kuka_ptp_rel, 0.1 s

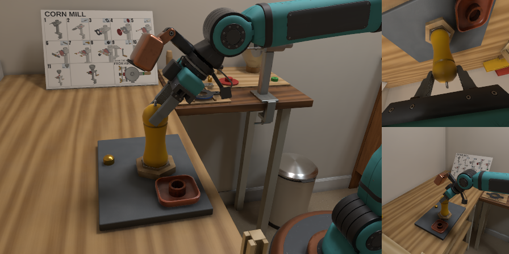R joints -3 -12 110 0 41 0, 679 28 160, 64 3 -77, -5 100 0, 54. Camera 697 670 454, -13 -88 -45, -99 13 4

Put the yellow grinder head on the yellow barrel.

GRIP(67.9)
